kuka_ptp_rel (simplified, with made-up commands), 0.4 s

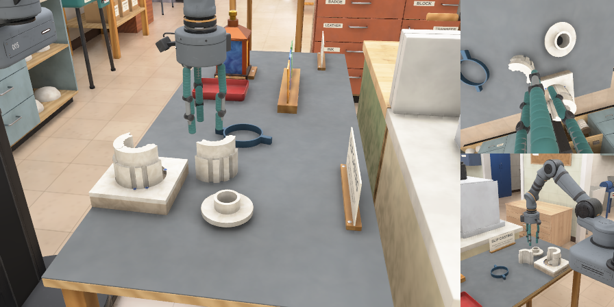R joints 24 -25 44 102 -10 41 -36, 586 -57 156, -1 1 -100, 44 -90 -1, 52. Torso joints 865. Base. Camera 789 -908 571, -15 86 -49, 99 16 -1

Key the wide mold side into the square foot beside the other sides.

PTP_REL {A1 -2.45, A2 1.16, A3 6.94, A4 -7.01, A5 0.10, A6 0.16, A7 -0.05}
